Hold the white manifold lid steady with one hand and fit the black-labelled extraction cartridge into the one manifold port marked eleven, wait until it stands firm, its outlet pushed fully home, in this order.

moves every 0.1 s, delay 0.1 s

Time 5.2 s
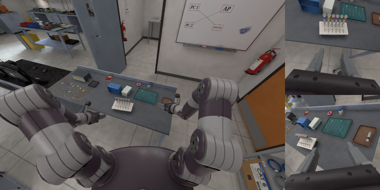C548 R545655367466561572594522526078e560554303 L427658344527576559592498460046e430550288

R528525537492510489500 L499515537496503502500
R528526536492510490494 L498516536496503502484
R528527534492511492500 L498517536496502502500
R527528533492511493495 L498517535496502503484
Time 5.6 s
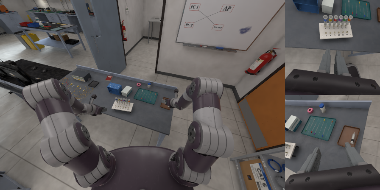C548 R557667383486573567599509511067e560562312 L427665360528581551590497456015e428556301

R526529532492511493500 L499519535496501503500
R525530532492512494500 L499520534497500503500
R524532531492513496500 L498521533497500503500
R523533529492513498500 L497522532497500504500
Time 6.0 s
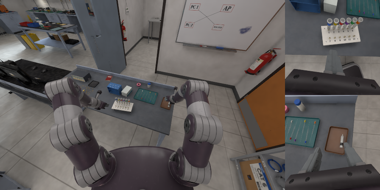C548 R568680397502582558600502494062e560574323 L426675375526585545589497454000e427565314

R522533526492513499500 L498524530496499504500
R521532523492513500500 L499524527496498504500
R516527517493511501500 L499522520497498504500
R510521510494509502500 L500519514498498503500
